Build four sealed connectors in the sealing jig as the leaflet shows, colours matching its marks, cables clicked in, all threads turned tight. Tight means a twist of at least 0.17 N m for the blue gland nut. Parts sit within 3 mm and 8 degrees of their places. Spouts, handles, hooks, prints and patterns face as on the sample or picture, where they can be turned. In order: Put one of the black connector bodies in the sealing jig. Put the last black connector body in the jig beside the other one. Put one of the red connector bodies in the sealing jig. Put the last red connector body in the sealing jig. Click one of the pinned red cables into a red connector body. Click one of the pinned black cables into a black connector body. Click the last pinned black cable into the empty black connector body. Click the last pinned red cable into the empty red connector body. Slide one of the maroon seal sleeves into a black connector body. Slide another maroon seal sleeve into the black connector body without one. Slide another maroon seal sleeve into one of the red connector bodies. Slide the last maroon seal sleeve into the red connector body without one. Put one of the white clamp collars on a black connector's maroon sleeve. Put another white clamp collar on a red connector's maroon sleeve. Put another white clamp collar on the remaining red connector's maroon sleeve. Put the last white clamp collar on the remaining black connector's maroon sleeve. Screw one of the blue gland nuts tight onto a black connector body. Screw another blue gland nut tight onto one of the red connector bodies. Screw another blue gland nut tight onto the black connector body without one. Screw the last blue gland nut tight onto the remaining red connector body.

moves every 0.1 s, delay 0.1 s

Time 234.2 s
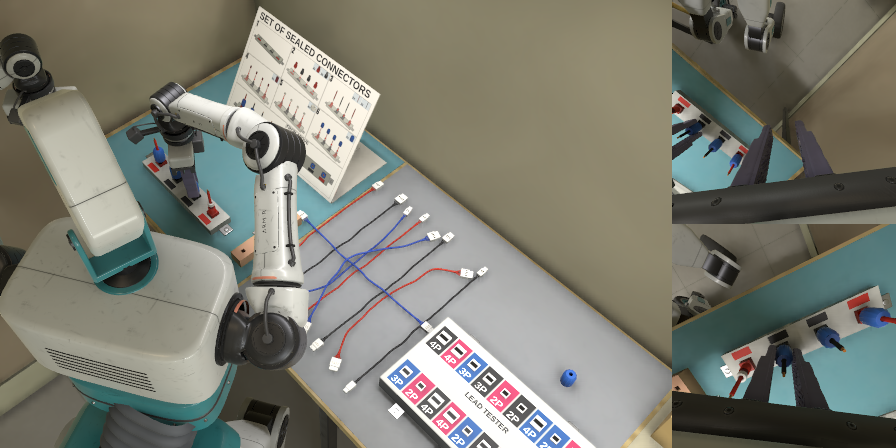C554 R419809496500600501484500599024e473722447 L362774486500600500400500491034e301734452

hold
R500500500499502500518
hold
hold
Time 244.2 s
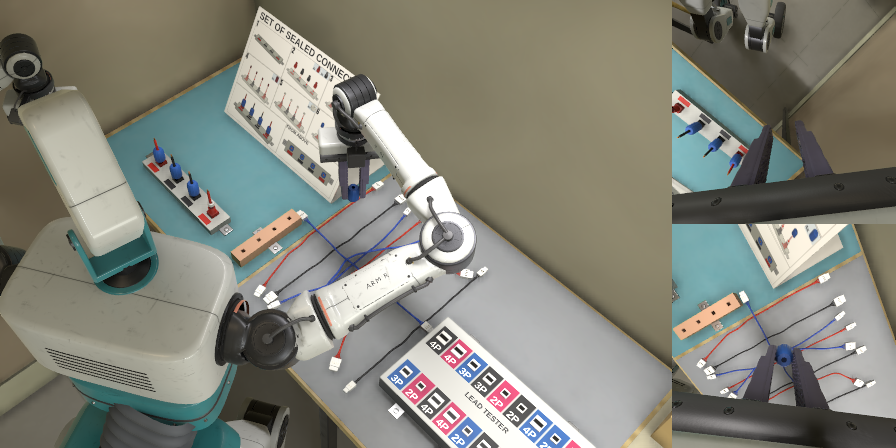C554 R502780472501600500599499517024e540729413 L362774486500600500400500491034e301734452

R449503514500484501500e478494531
R449503512500485500500
R449504511501485500500
R449505510501486501500
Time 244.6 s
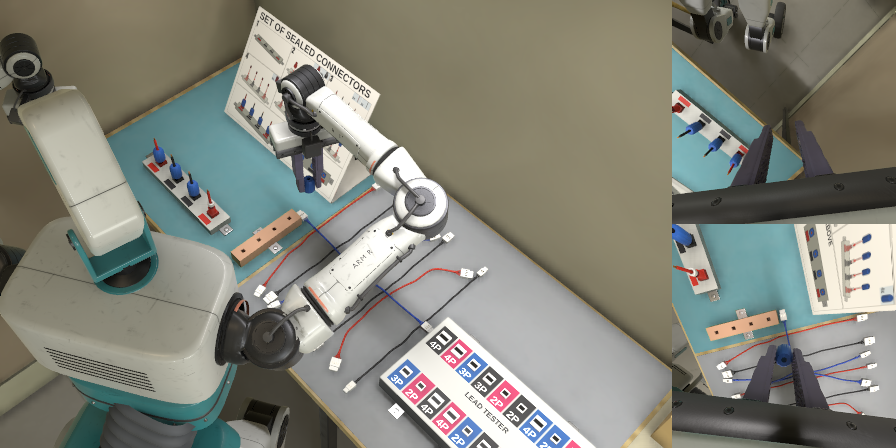C554 R479782477501600499592499540024e529727427 L362774486500600500400500491034e301734452

R449506509500486501500
R448506508500487501500e466497526
R448507508500487500500e465497523
R449508507501487500500e463500522
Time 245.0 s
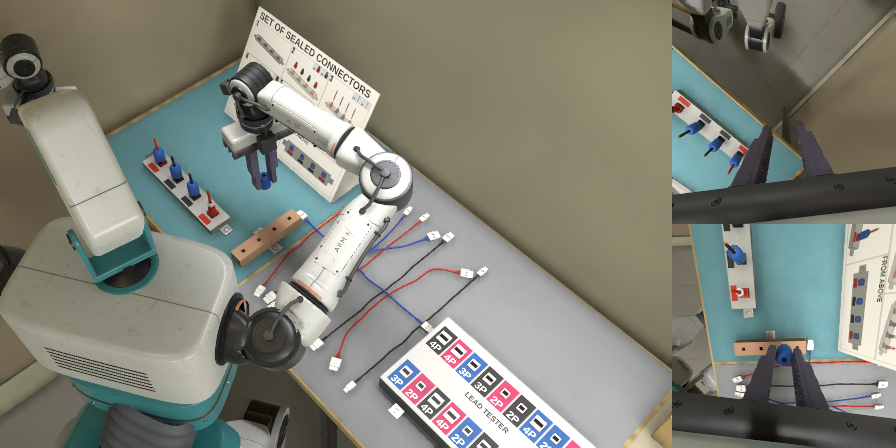C554 R456784481501600499581500558024e514726438 L362774486500600500400500491034e301734452

R449509506501488501500e462503521
R454510505500489501500e465504517
R463509505500489501500
R476506503501491501500
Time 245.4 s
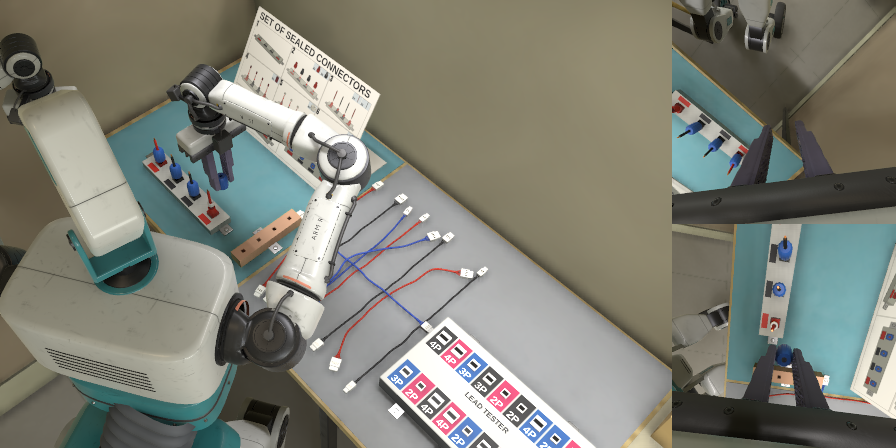C554 R433789483500600499567500574024e498727446 L362774486500600500400500491034e301734452

R490502501
R499501500500499500500
hold
R500500500
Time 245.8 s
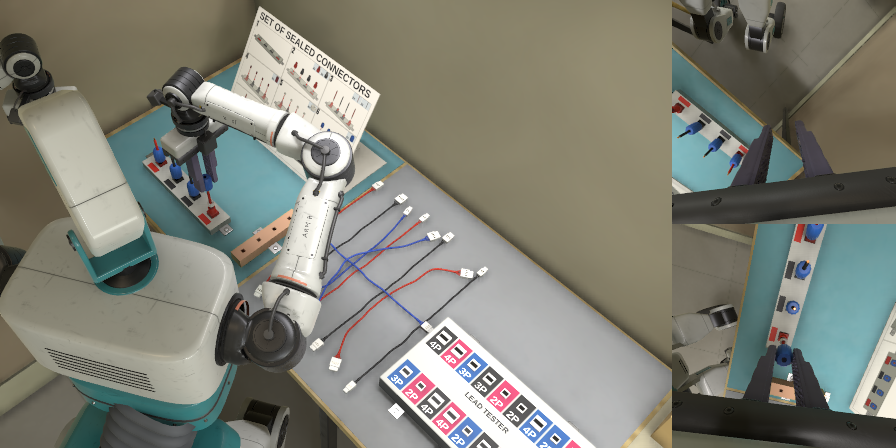C554 R431789484500600500564500577024e496728446 L362774486500600500400500491034e301734452

hold
R500505499
R500514499
R500520499
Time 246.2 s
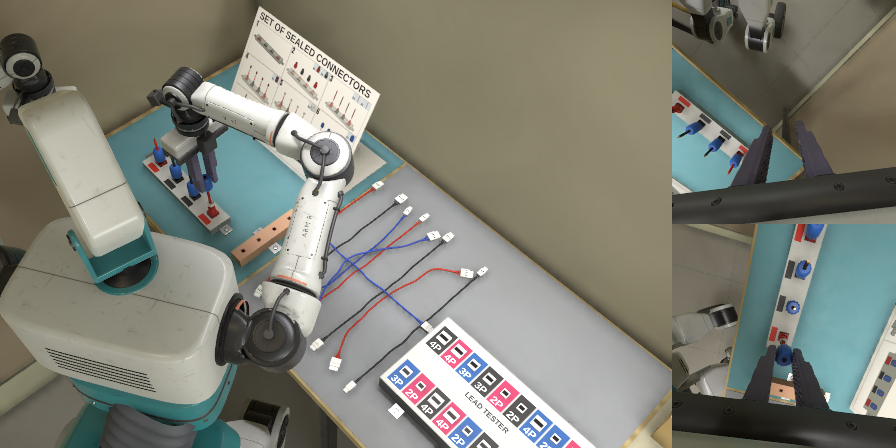C554 R431791483500600500564500576024e496729447 L362774486500600500400500491034e301734452

R500520499
R500517500
R500513500
R499513500
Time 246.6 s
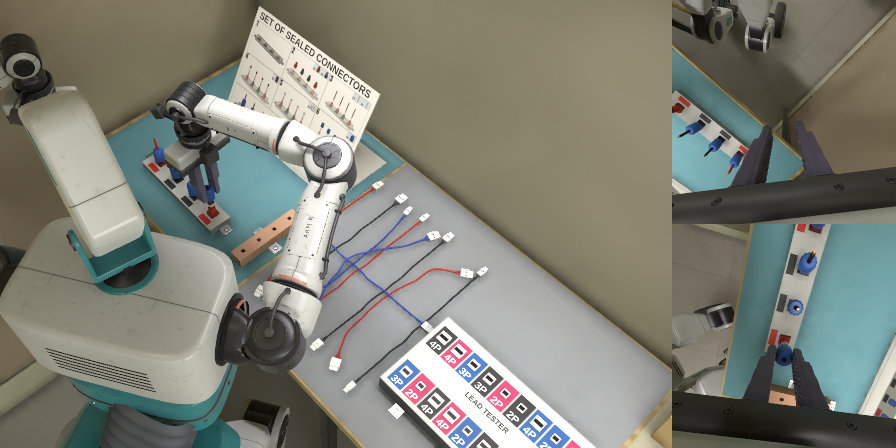C554 R431799483500600500565500576024e497733448 L362774486500600500400500491034e301734452

R500518500
R500520500
R500516500
R500510500
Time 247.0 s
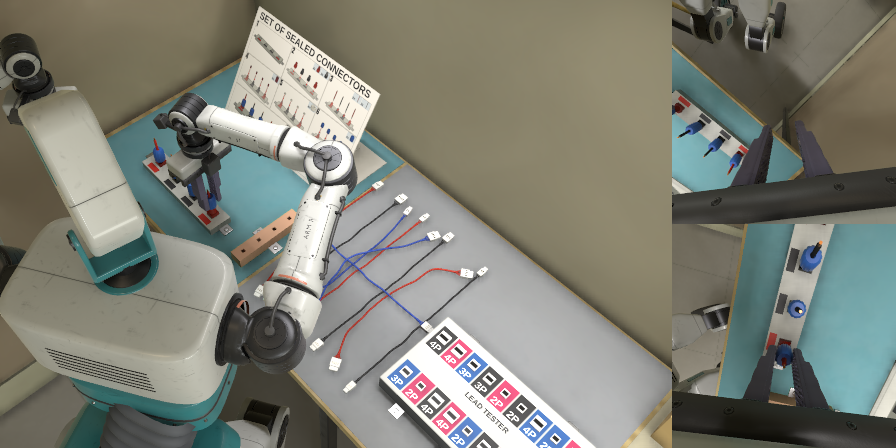C554 R431807483500600500565500576024e497737449 L362774486500600500400500491034e301734452

R500504500
hold
hold
R500502500500523500500
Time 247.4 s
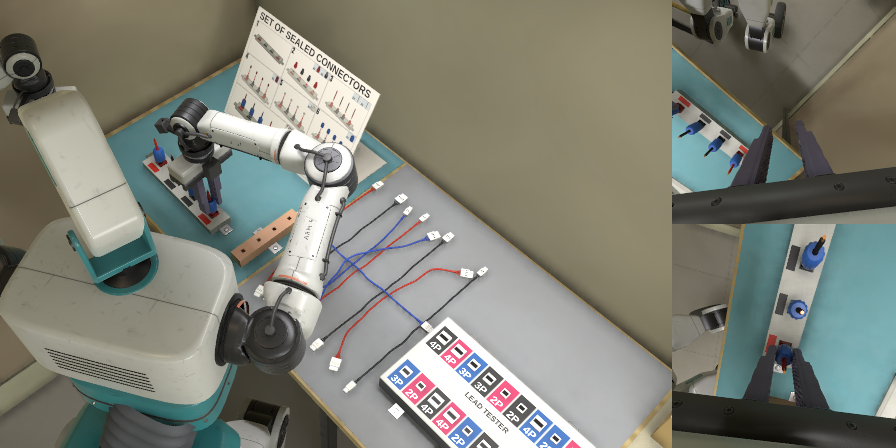C554 R431808483500600500565500576024e497737449 L362774486500600500400500491034e301734452

R500502500500546500500e501493498
R500502500500554500500
R500502500500555500500
R500502500500555500500
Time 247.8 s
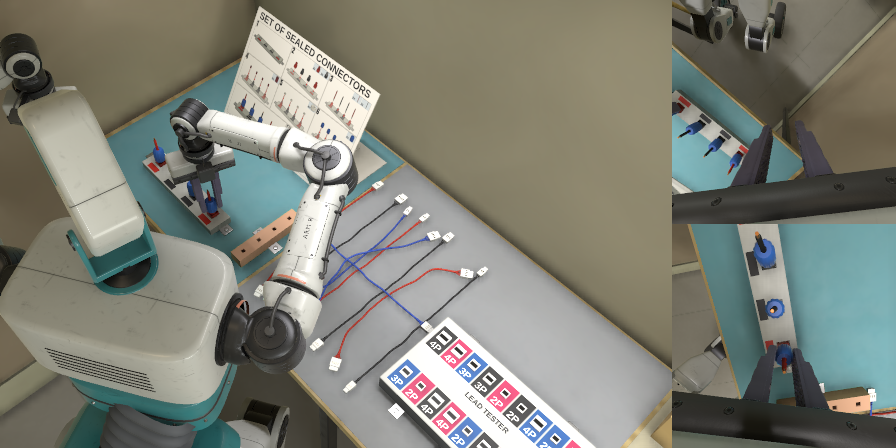C554 R431808483500600500597500522024e497734448 L362774486500600500400500491034e301734452

R501502500500555500500
R501502500500556500500e498491498
R501502500500556500500
R501502500500555500500
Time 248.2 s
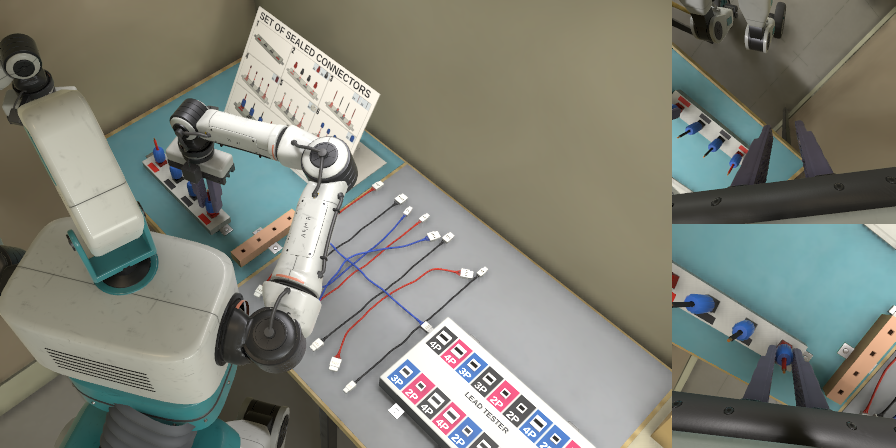C554 R431808483500600500576500434024e496731447 L362774486500600500400500491034e301734452

R501502500500555500500
R501502500500556500500e496489498
R501502500499556500500
R501502500499555500500
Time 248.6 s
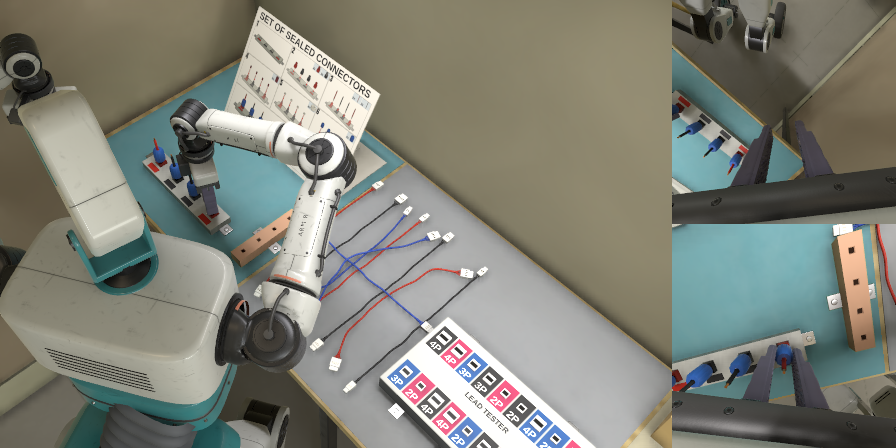C554 R430808483500600500502500400024e495727447 L362774486500600500400500491034e301734452

R501502499500555500500
R501502499500556500500e494487496
R501502499499556500500
R501502499499555499500
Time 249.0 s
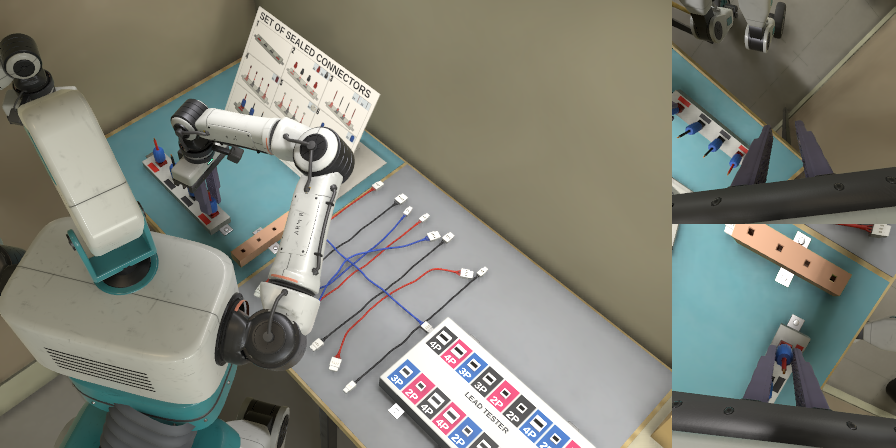C554 R431808483499600500428499431024e493722445 L362774486500600500400500491034e301734452

R501502499499555499500
R501502499499556500500
R501502499499556500500e490485495
R500502499499555499500
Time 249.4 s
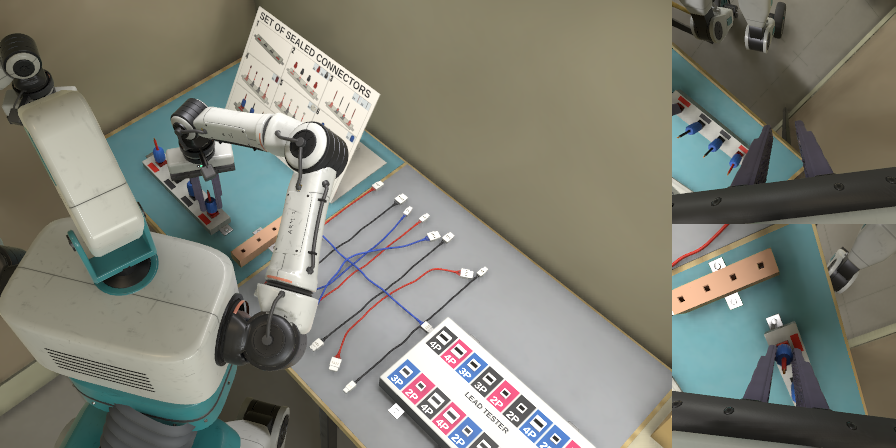C554 R431808484499600500400499497024e490717443 L362774486500600500400500491034e301734452

R500502499500555499500
R500502498500555499500
R501502499499556500500
R501502499499556500500
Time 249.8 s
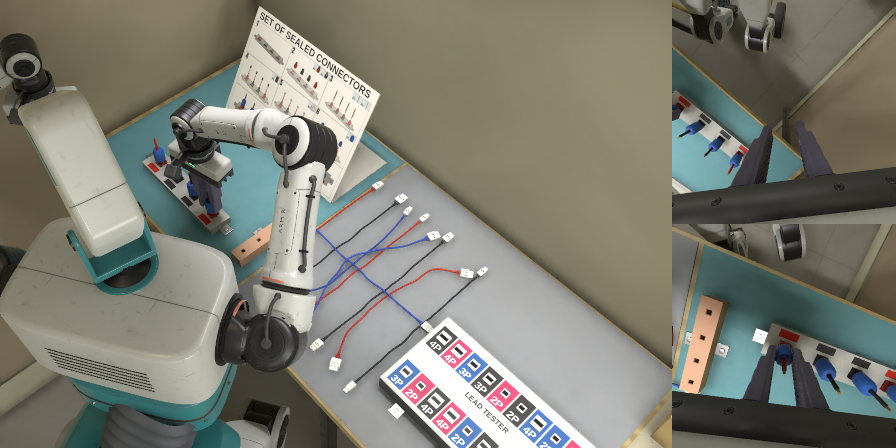C554 R431808483499600500438499579024e485711441 L362774486500600500400500491034e301734452

R500502499499555500500
R500502499500555499500
R500502499500552499500
R500502499500532500500
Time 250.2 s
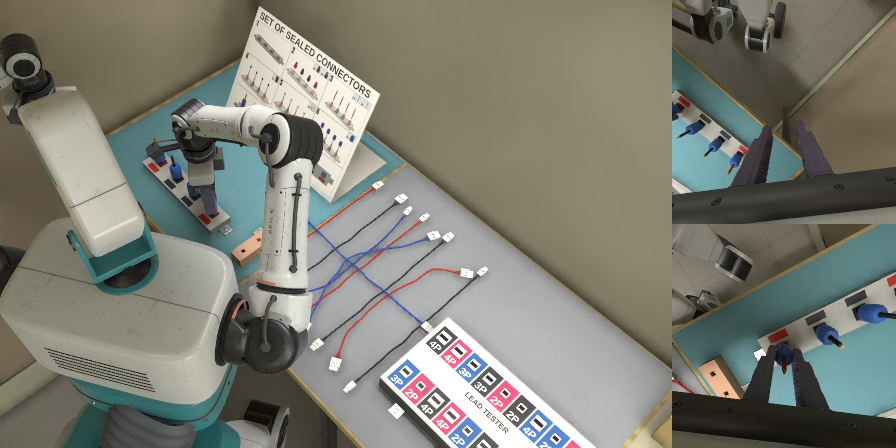C554 R431808483500600501505499600024e479705437 L362774486500600500400500491034e301734452

R501502499499512500500
hold
R500502499
R500500500500500500500
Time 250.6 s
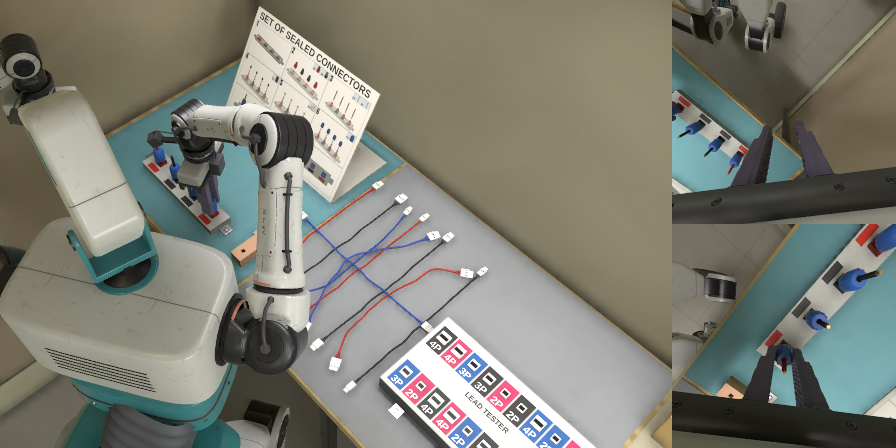C554 R431808483500600500525500597024e478705437 L362774486500600500400500491034e301734452

hold
hold
hold
R500500500500500500510
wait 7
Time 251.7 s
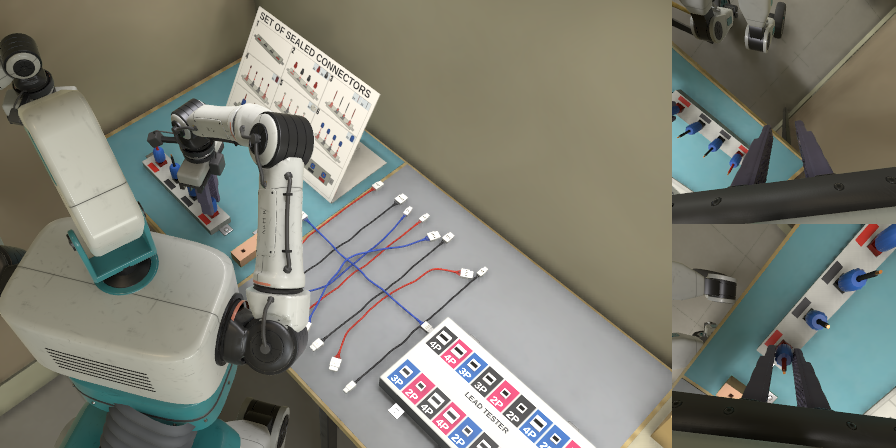C554 R431808483499600500525500597034e478705437 L362774486500600500400500491034e301734452

R500500500500499500500
R500501500500482500500
R500502499500460500500
R500502499500450500500
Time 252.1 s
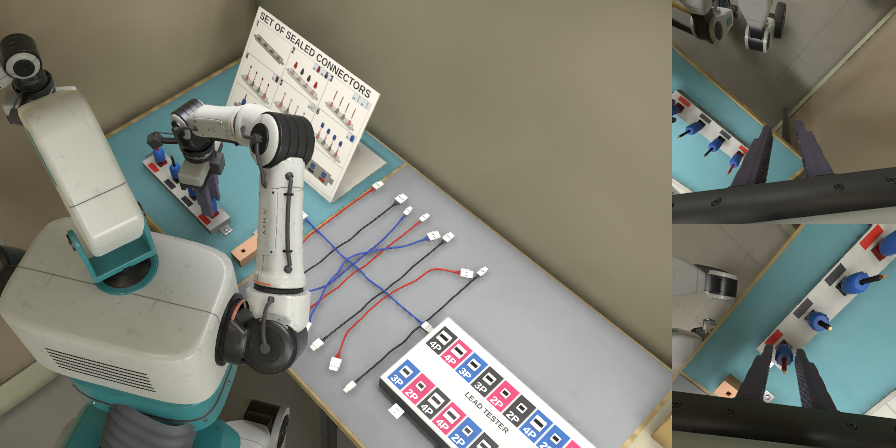C554 R431808483499600500505500600034e481707438 L362774486500600500400500491034e301734452

R500501500500448500500
R500500500500447500500
R500500500500447500500
R500500500501447500500
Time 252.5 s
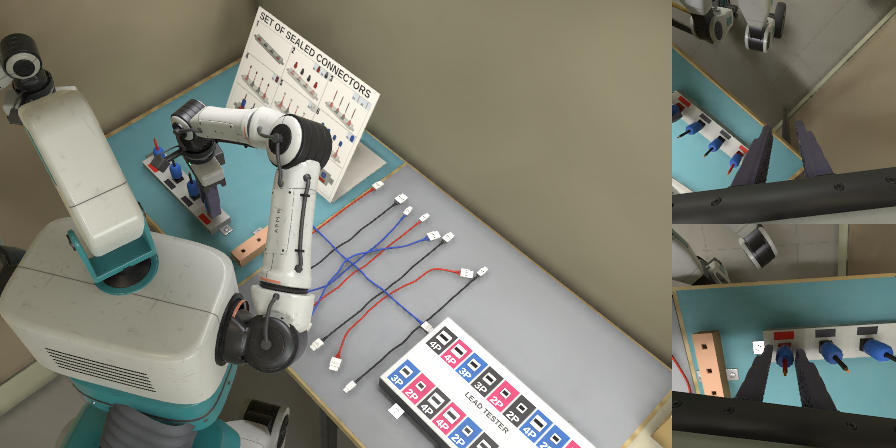C554 R431809483500600499425500566034e487713442 L362774486500600500400500491034e301734452

R500500500501447500500
R500500500500448500500
R500500500500448500500
R500500501500447500500e506510503
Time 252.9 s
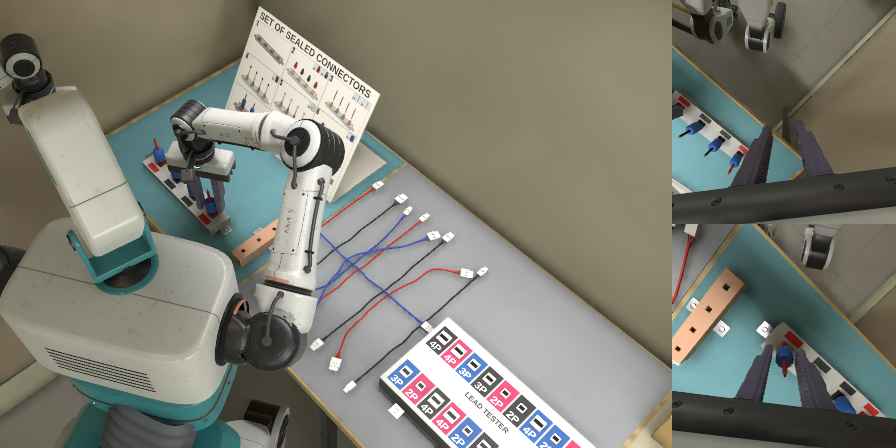C554 R431809483500600500400500492034e491719444 L362774486500600500400500491034e301734452

R500500500500447500500
R500500500500447500500
R500500500500447500500
R500500500500448500500
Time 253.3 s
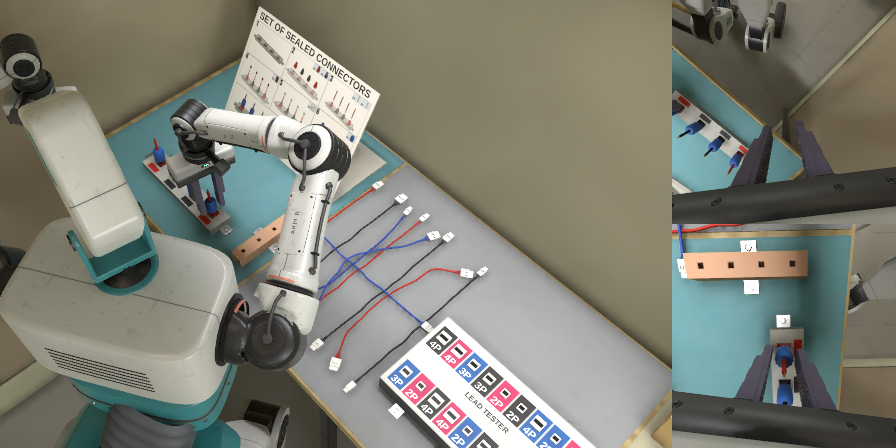C554 R431809483500600500430500429034e493724446 L362774486500600500400500491034e301734452

R500500500500448500500
R500500500500447500500e503507502
R500500500500447500500
R499500500500447500500
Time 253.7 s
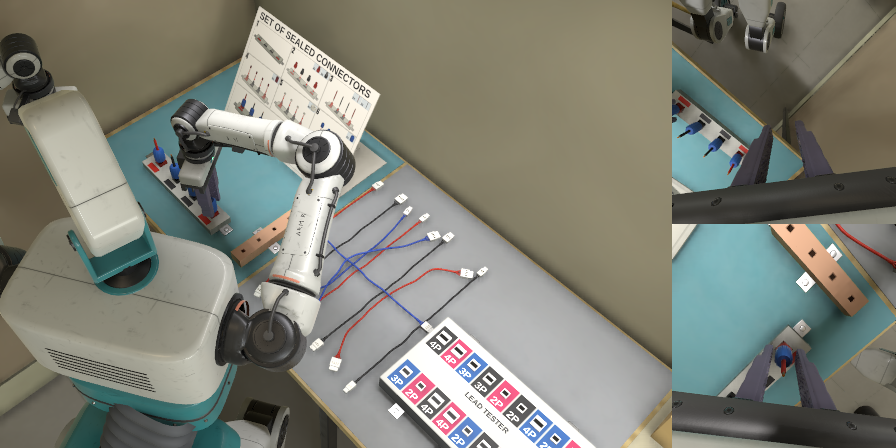C554 R431809483500600500502500400034e495728447 L362774486500600500400500491034e301734452

R500501500500447500500
R500500500500447500500
R500500500500447500500
R500500500500447500500e501505501
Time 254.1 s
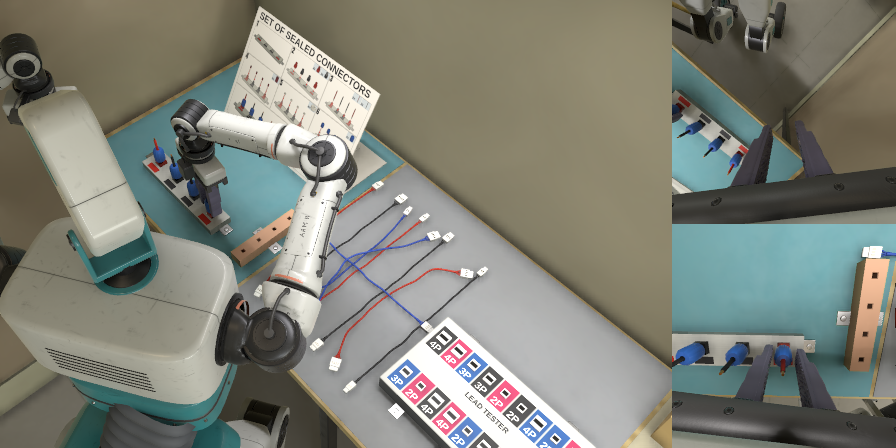C554 R431809483500600500574500432034e496733448 L362774486500600500400500491034e301734452

R500500500500448500500
R500500500500448500500
R500500500500447500500
R500500500501447500500
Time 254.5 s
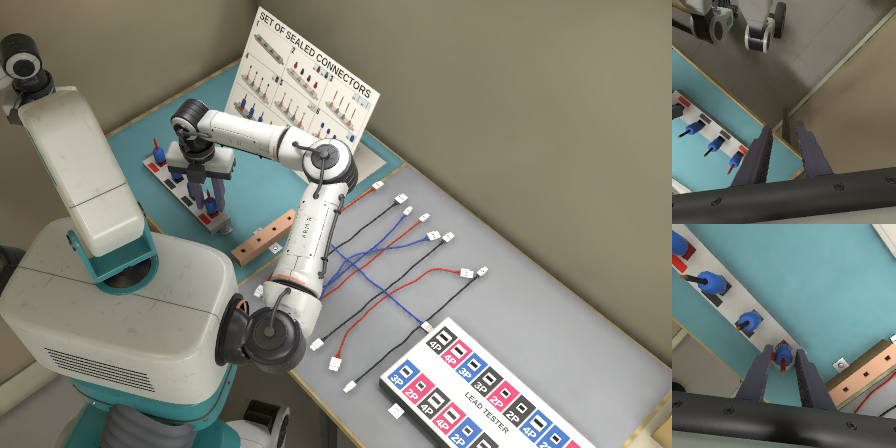C554 R431809483500600500599501516034e497735448 L362774486500600500400500491034e301734452

R500500500501449500500
R500500500500465500500
R500500500500486499500
hold
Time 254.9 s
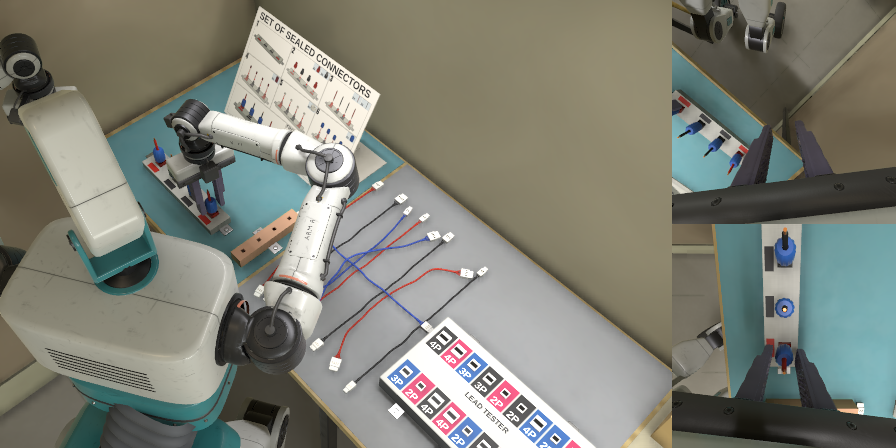C554 R431809483500600500578500562034e497738449 L362774486500600500400500491034e301734452

hold
R500500500500500500483
hold
hold
hold
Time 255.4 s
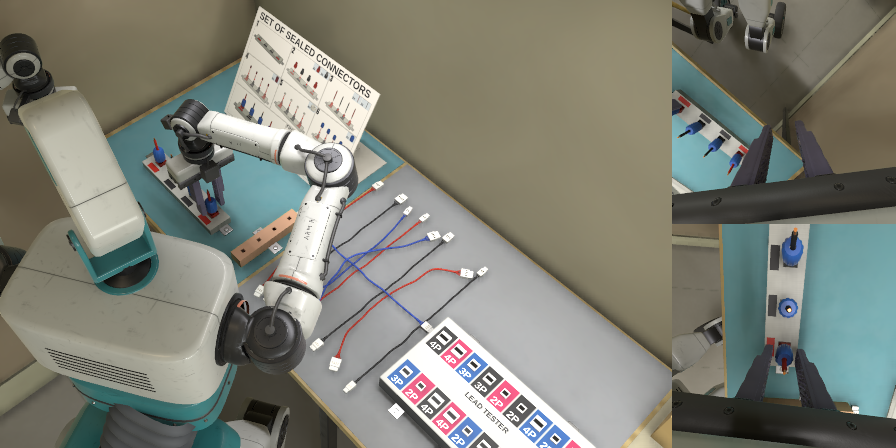C554 R431809483500600500578500563024e497737449 L362774486500600500400500491034e301734452

hold
hold
R500500500500502500492
R500501500500518500500e500495499
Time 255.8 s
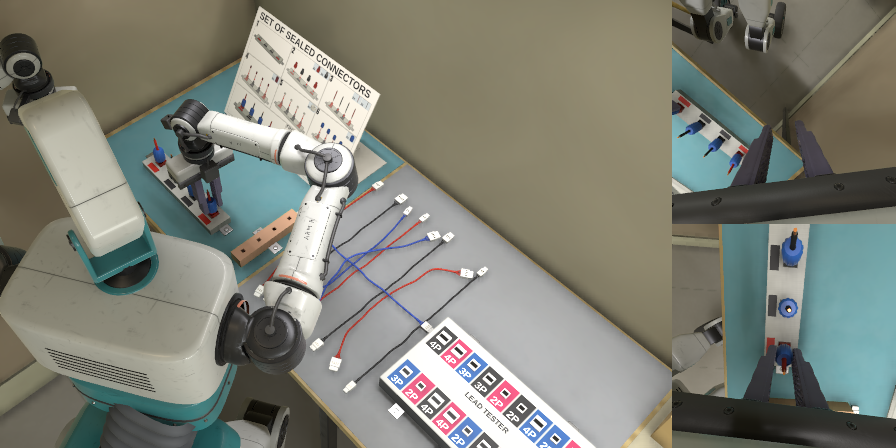C554 R431809483500600500579500562023e497737449 L362774486500600500400500491034e301734452

R500501500500539500500
R500500500500550500500
R500500500500553500500
R501500500500553500500
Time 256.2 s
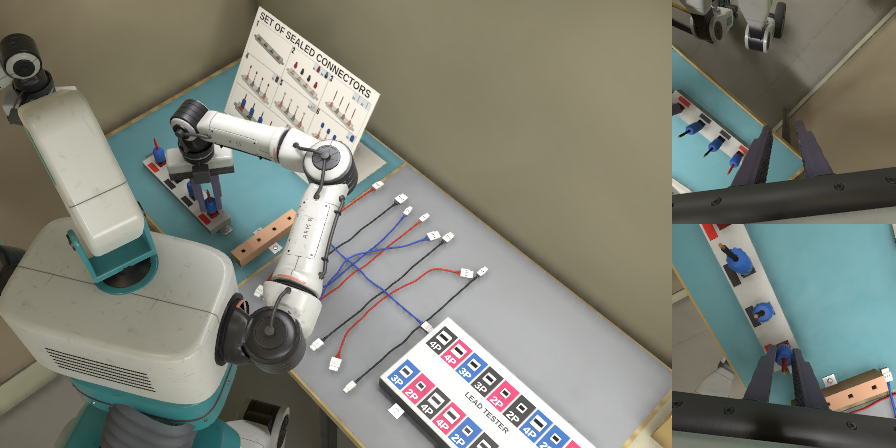C554 R431809483500600500600500498023e497735448 L362774486500600500400500491034e301734452

R501500500500553500500e499491498
R501500500500553500500
R501500500500553500500
R501500500500553500500
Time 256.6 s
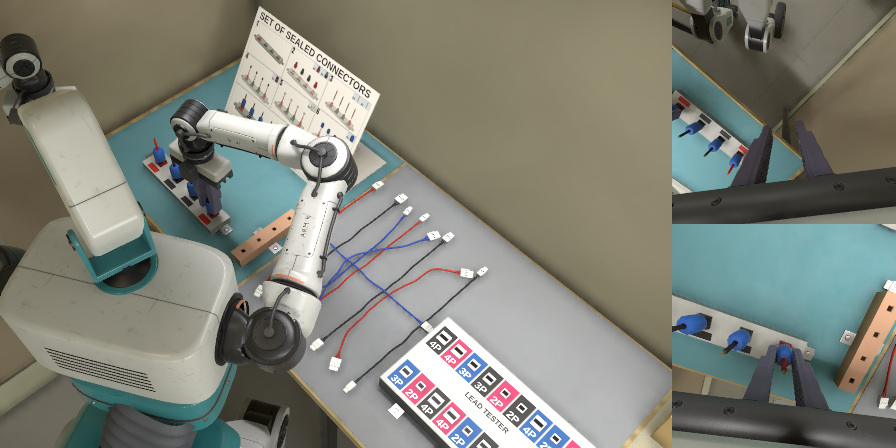C554 R430809483499600500560501420023e496731448 L362774486500600500400500491034e301734452

R501500500499553500500e496490498
R501501500499553500500
R501500499500553499500
R501500499500553499500
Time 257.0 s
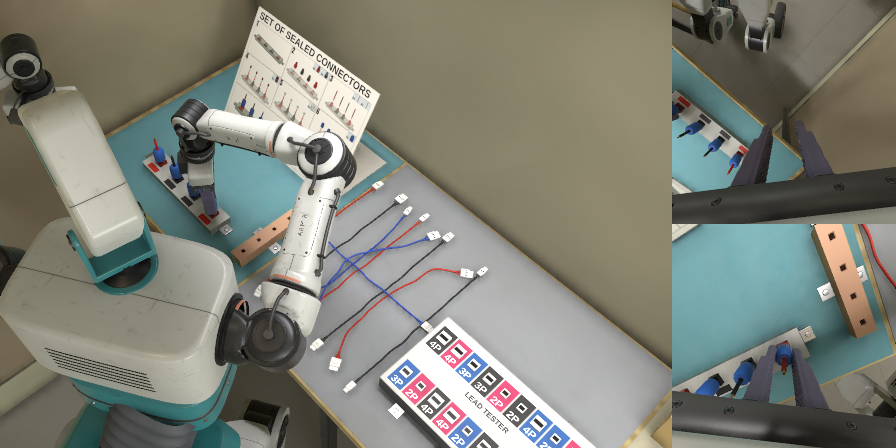C554 R430809483499600500494500400023e495727447 L362774486500600500400500491034e301734452

R501500499499553500500
R501500499499553500500e494488497
R501501499499553499500
R501501499499553499500
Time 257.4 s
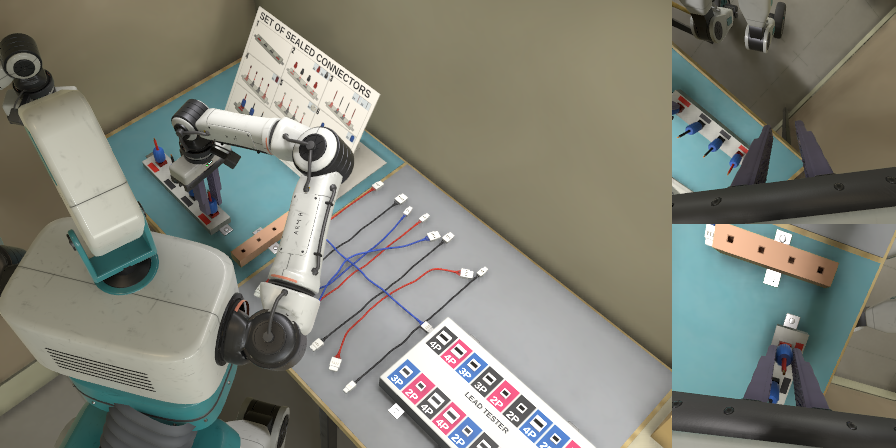C554 R431809483499600500424500435023e493723445 L362774486500600500400500491034e301734452

R501500499500553499500
R501500499500552499500 L500500500
R501500499499552500500e491487496
R501500499499553500500
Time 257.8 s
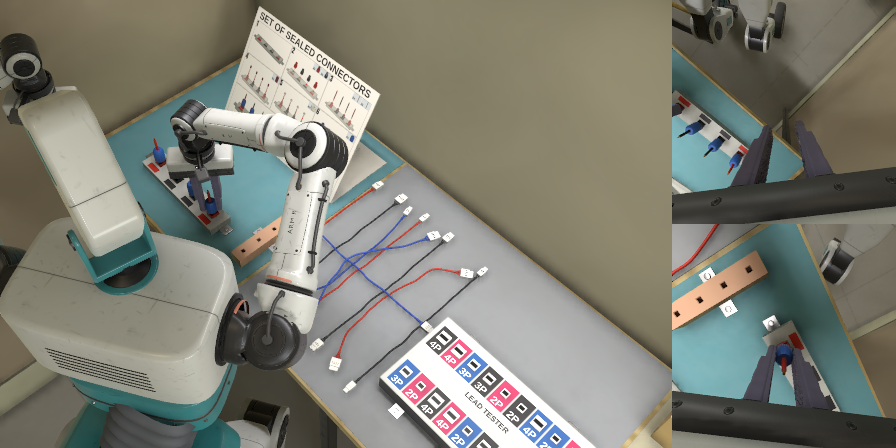C554 R431809484499600500400499509023e490718444 L362774486500600500400500491034e301734452

R500500499499553499500
R500501499500553499500
R500500499500553500500
R500500499500553500500
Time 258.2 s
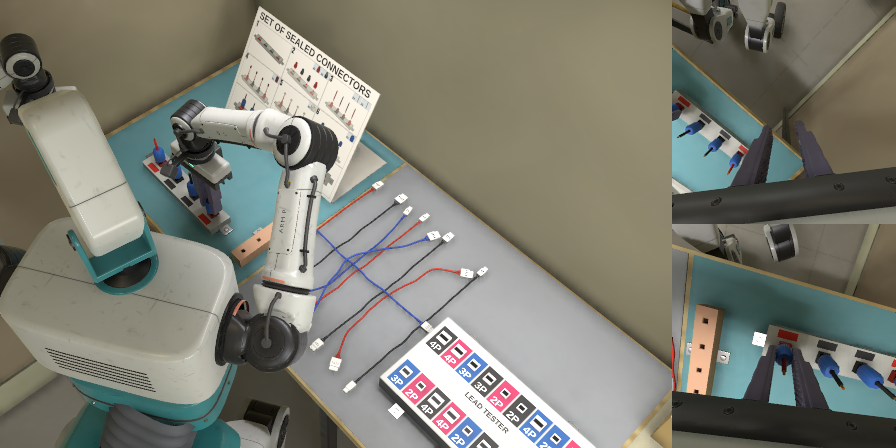C554 R431809483499600501438499579023e486712441 L362774486500600500400500491034e301734452

R500500499499553500500
R500500499499553500500
R500500499499551500500e482486492
R500500499500534499500
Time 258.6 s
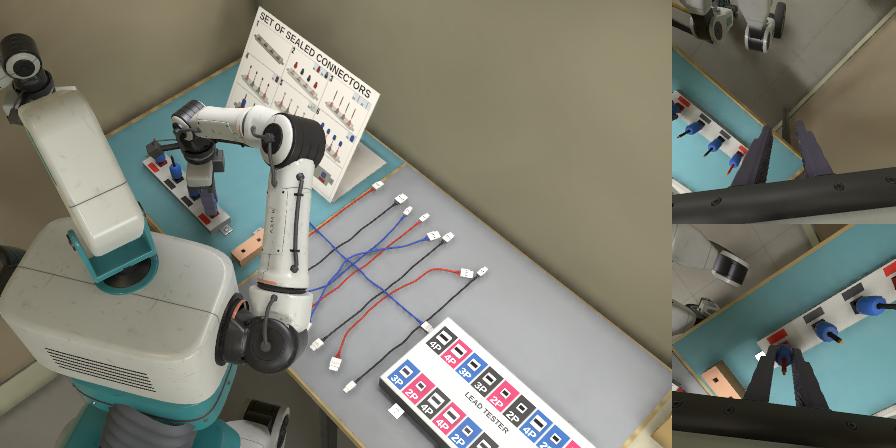C554 R431809483499600500513500599023e480706438 L362774486500600500400500491034e301734452

R500500500500513499500
hold
hold
R500500500500500500510
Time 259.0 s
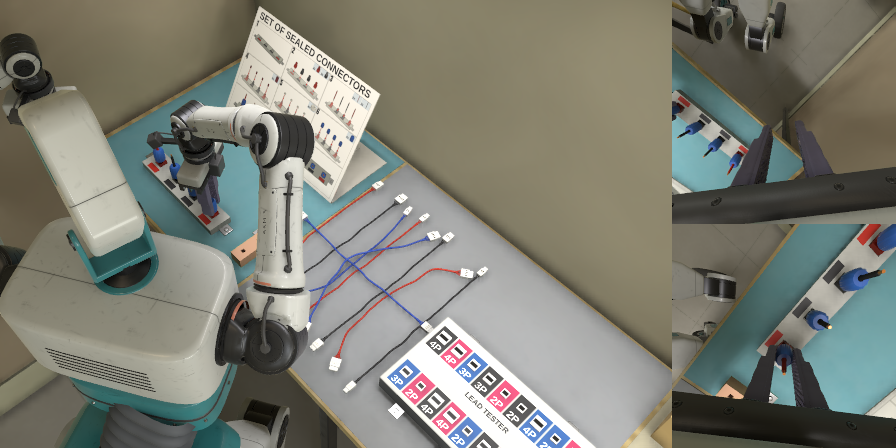C554 R431809483500600500525500597023e478705437 L362774486500600500400500491034e301734452

hold
hold
hold
R500500500500498500500
R500500500500482500500
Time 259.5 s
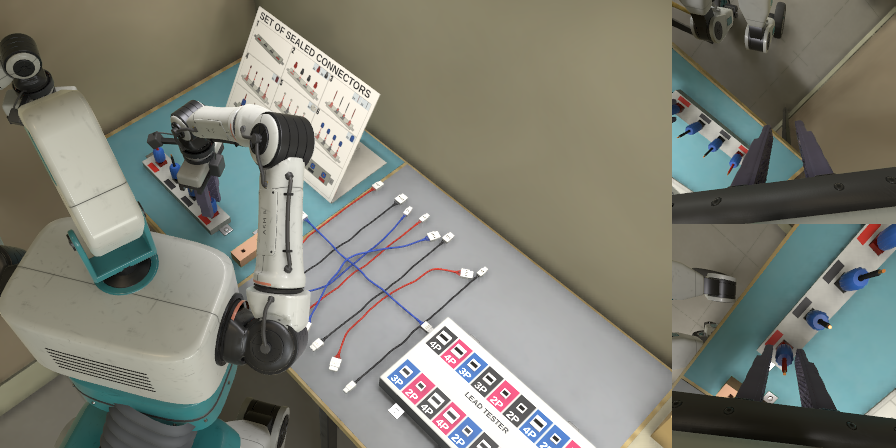C554 R431809483500600500524500597033e478705437 L362774486500600500400500491034e301734452

R500500500500461500500
R500500500500450500500
R500500500500447500500
R500500500500447500500
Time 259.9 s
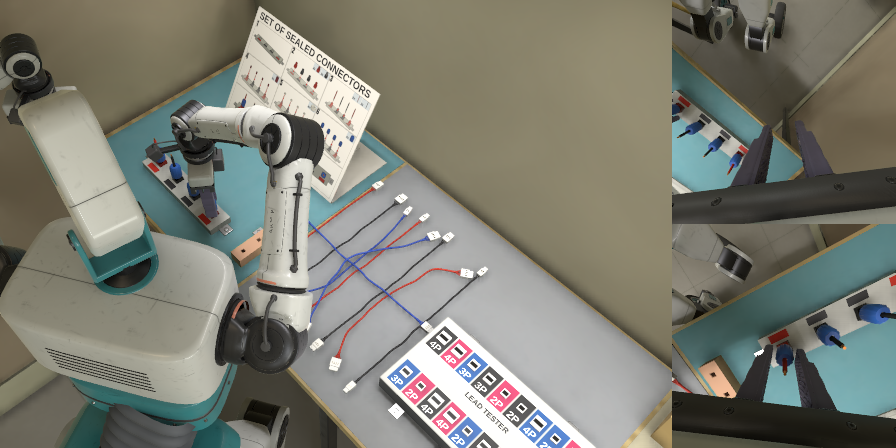C554 R431809483500600500466500594033e484710440 L362774486500600500400500491034e301734452

R500500500500447500500
R500500500500447500500
R500500500500447500500
R500500500500448500500
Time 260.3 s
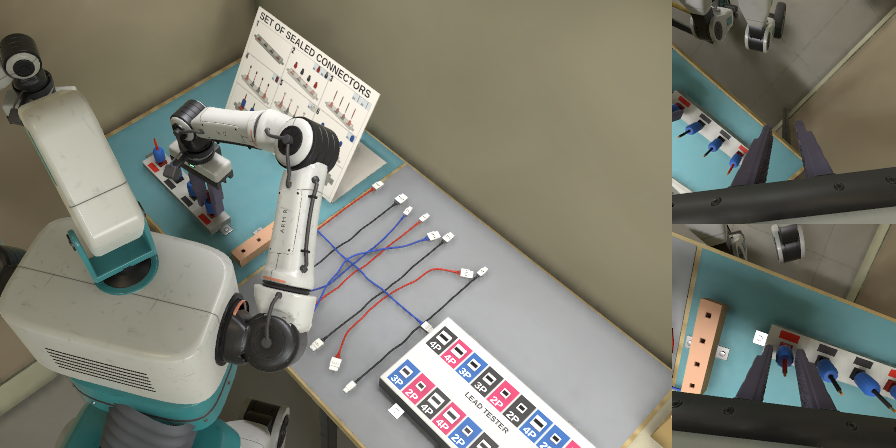C554 R431809483500600500405500531033e489716443 L362774486500600500400500491034e301734452

R500501500500448500500
R501501501500447500500
R500500501500447500500
R500500500500447500500e505508502
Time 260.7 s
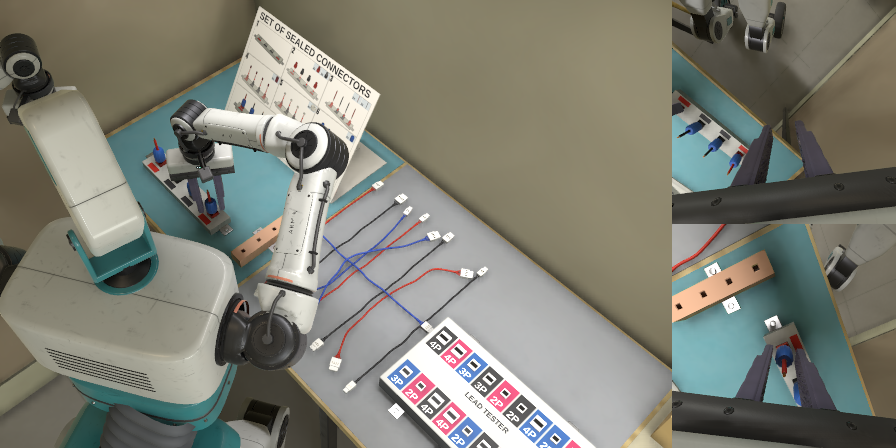C554 R431809483500600500407500462033e492722445 L362774486500600500400500491034e301734452

R500500500500447500500
R500500499500447500500
R500500500500447500500
R500500500500447500500
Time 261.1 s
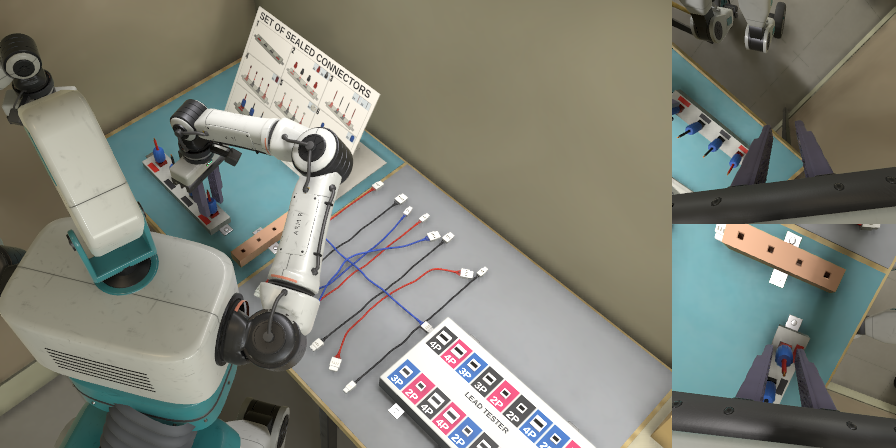C554 R431809483500600500463500407033e494727446 L362774486500600500400500491034e301734452

R500500500500447500500
R500500500500447500500e503506501
R500500500500447500500
R499500500500447500500
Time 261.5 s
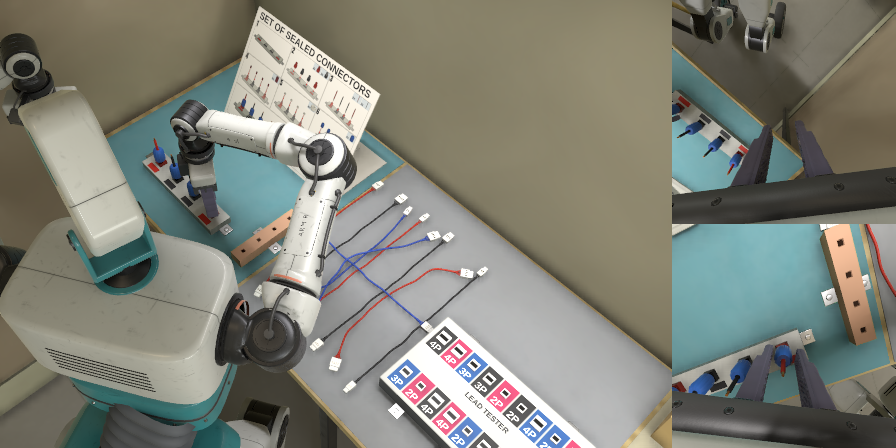C554 R431809483500600500542500409033e496730447 L362774486500600500400500491034e301734452

R500500500500447500500
R500500500500447500500
R500500500500447500500
R500501500500447500500
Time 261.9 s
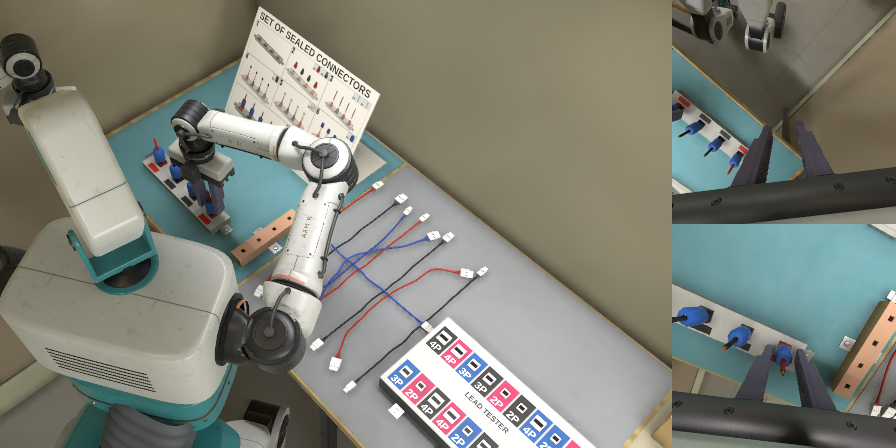C554 R431809483500600500597500477033e497735448 L362774486500600500400500491034e301734452

R500500500500447500500e500504501
R500500500500448499500
R500500500500449499500
R500500500500465500500
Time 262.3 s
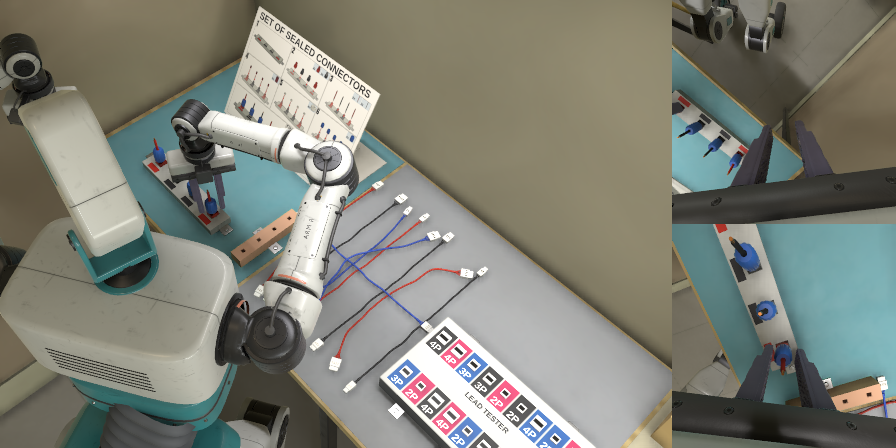C554 R431809483500600500585500553033e497737449 L362774486500600500400500491034e301734452

R500500500500486500500
hold
hold
R500500500500500500479
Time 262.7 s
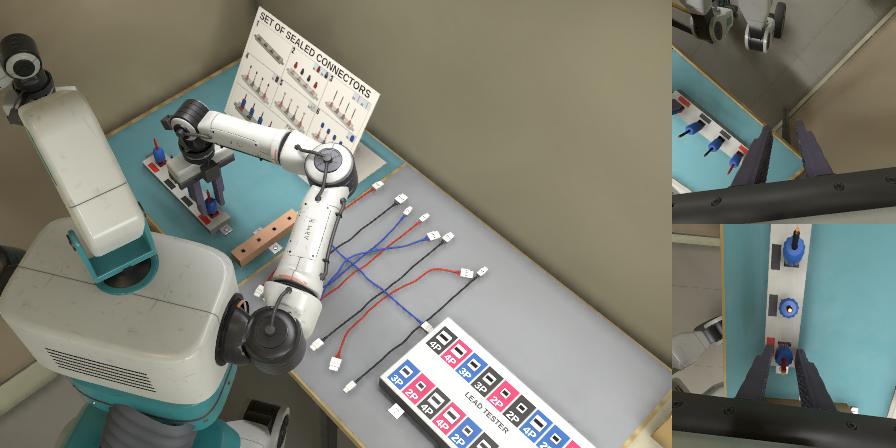C554 R431809483500600500577500564033e497738449 L362774486500600500400500491034e301734452

hold
hold
hold
R500500500500502500500
